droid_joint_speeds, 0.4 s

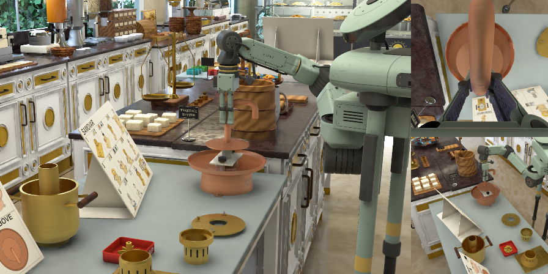R joints 65 112 -62 102 -61 110 -148, 638 -58 235, 0 0 -100, -27 96 0, 18. Torso joints 552. Base. Camera -338 1616 668, 52 -82 -25, -84 -54 0

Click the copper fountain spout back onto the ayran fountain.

[0.01, -0.06, -0.05, 0.08, -0.05, -0.05, 0.02, 1.00, 0.000, 0.000, 0.000, 0.000]
